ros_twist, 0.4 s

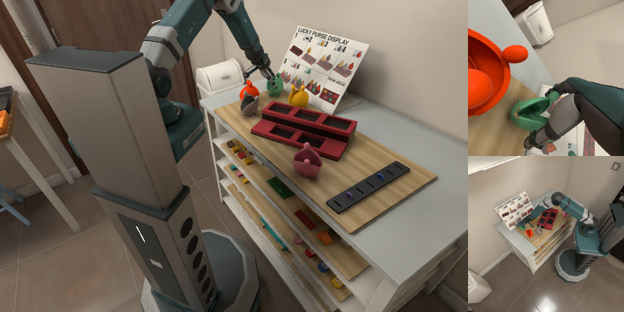R 727 -116 880, 22 -48 -85, 89 46 -3, 90, tips 15 -6 124, 21 99 125, 4 100 126. Base. Camera -439 -507 1440, 67 38 -63, 42 -90 -9

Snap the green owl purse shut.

twist: {linear: {x: 0.000, y: 0.000, z: 0.011}, angular: {x: 0.00, y: 0.00, z: 0.00}}
gripper: {position: 0.062}
thumb: {thumb_x: 0.000, thumb_y: 0.042, thumb_z: 0.001}
index: {index_x: 0.000, index_y: -0.038, index_z: 0.000}
middle: {middle_x: 0.000, middle_y: -0.036, middle_z: 0.000}
cmd_vel: {linear: {x: 0.000, y: 0.000}, angular: {z: 0.000}}
